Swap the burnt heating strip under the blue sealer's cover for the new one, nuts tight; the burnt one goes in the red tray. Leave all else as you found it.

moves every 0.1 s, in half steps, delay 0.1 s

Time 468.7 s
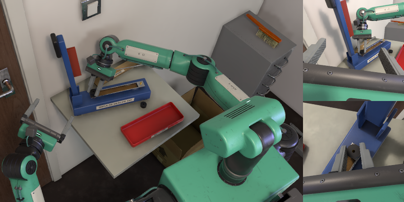C554 R474788461474581447411501545026e579741466 L450736405526507596591531473110e463805302

R503494502500506500510
R502496501500518500500
R501500503502550501500
R501502503502582501500
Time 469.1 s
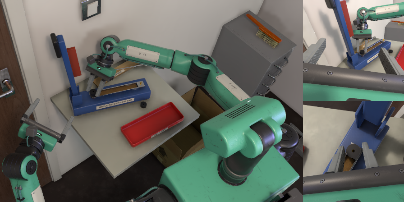C554 R473788462471581449414501550036e580741467 L450735405526507596591531473110e463805302

R501498503499588502500e569472536
R499496502499582502500
R499498502500578500500
R502500501500576500500
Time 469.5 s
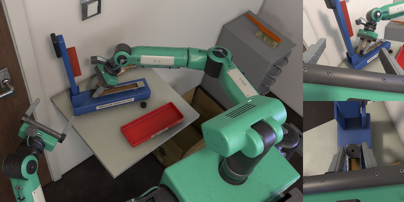C554 R473788463447581476459500591036e595735475 L450735405526507596591531473110e463804301

R503498502499572502500e496470499 Le499500502
R505498503499576502500e487524494
R504498505500584500500e468544486
R503498507500590500500
